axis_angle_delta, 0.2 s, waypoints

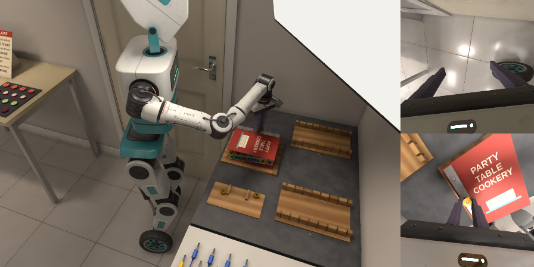R 530 -13 918, 0 0 -100, -81 -58 0, 25. L -180 325 394, -34 0 -94, 94 3 -34, 128. Base. Camera 359 -1116 1860, -7 74 -67, 100 8 -2

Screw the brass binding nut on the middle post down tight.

right position: 0.1 0.0 0.1; rotation: 0.00 0.00 -1.00 29.0; gripper: 0.0
left position: 0.0 0.0 0.0
base: 0.0 0.0 0.0
